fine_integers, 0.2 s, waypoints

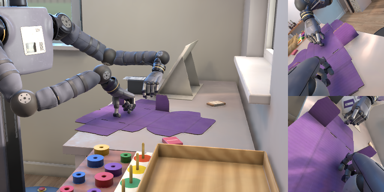R 487 109 0, 18 -2 -98, 19 98 2, 31, tips 15 15 107, 16 79 108, 6 43 74, -10 40 66, -21 39 60. L 472 374 16, 0 -9 -100, 0 100 -9, 32, tips 16 -15 108, 16 -79 108, 6 -43 74, -10 -40 66, -22 -39 60. Base. Camera 1200 -1143 436, -43 87 -24, 89 45 0
48654,10910,36,2804,29445,4,3101,1487,1523,10734,1565,7902,10817,622,4348,7430,-990,4010,6614,-2082,3920,5961,47152,37431,1625,61,31358,-1412,3156,1574,-1461,10785,1565,-7887,10841,623,-4348,7396,-979,-4016,6588,-2150,-3908,5982,0,0,0

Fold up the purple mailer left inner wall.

48695,10796,-1787,2758,29544,-265,3701,1397,1323,11035,1464,8782,11131,623,4349,7463,-997,4016,6599,-2120,3922,5991,47239,38159,-89,77,31408,-1370,3162,1576,-1421,10769,1531,-7886,10831,625,-4349,7406,-984,-4018,6590,-2105,-3901,5984,3,0,5
